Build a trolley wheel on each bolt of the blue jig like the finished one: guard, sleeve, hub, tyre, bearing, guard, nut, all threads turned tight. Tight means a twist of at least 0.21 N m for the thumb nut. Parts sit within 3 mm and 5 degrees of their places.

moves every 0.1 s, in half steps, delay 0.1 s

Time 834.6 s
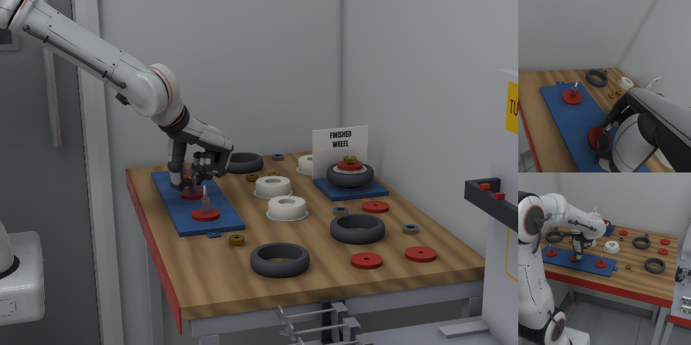C518 R463647670492598515571495571003t524549654i526581657m509564589r485561579l469559573e360537619

R500460500t500498500i500502500
R498446501t500497500i500502500
R499432498t500495500i499507499m500499503r500499502l500499502
R499428498t500495500i499508499m500499508l500500504
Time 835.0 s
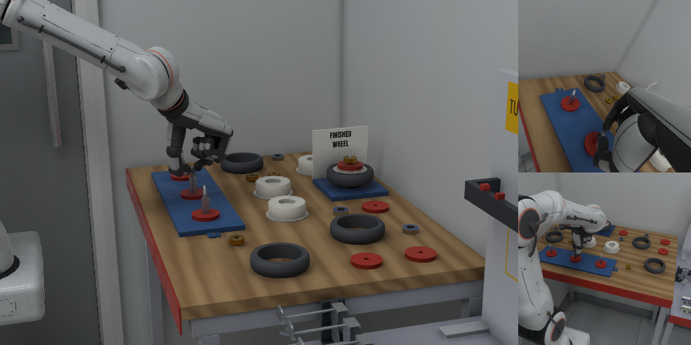C518 R463638670492598515570495571007t524546654i526584657m509564589r486561579l469559573e356537618

R500442500t500497500i499506500m500499508r500497508l501497507
R500462500m500500509r500498505l502496506
R500480500m499499508r501496506l501498506
R499494498m499499507r500498505l501499504
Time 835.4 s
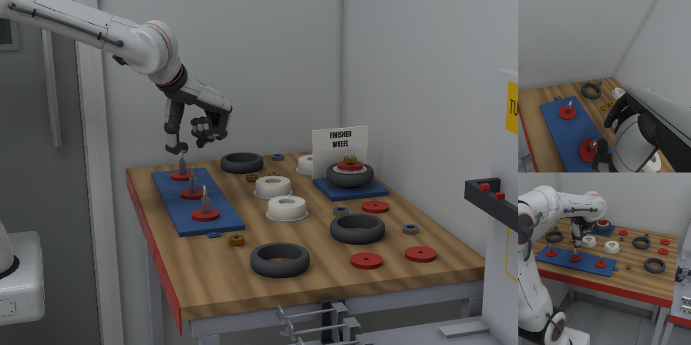C518 R463627670492598515570495571014t524542654i525591657m509563599r486558586l469556580e351537617

Rr500498504
Rm500500502r500500503l501500502
R502498499t500498501i499503500r500501502l501500502
R512494504t499492501i499508500r500501502
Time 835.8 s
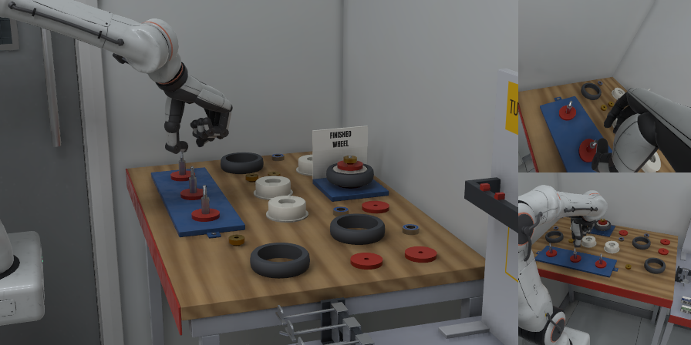C518 R463627670492598515570495571013t524542654i525591657m509562605r486556591l470555584e351537617

R529492507497500499500t498487507i498513506r500501502l500500501
R554502515494498496500t495485514i497516516
R573514519491498495500t498485519i498512519
R583526522491498495500t500485514i499516513
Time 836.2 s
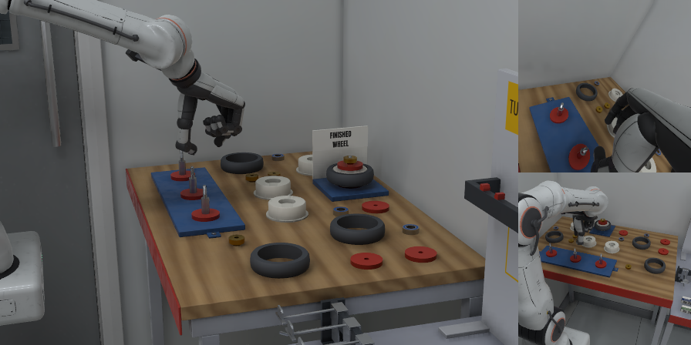C518 R472627672493599512570496572037t521527665i522608669m509562605r486557593l470555585e358537618

R585530523492500492500t502489507
R584532524492500492500t501494502
R583532522492500492500t500496501
R578532520492498492500
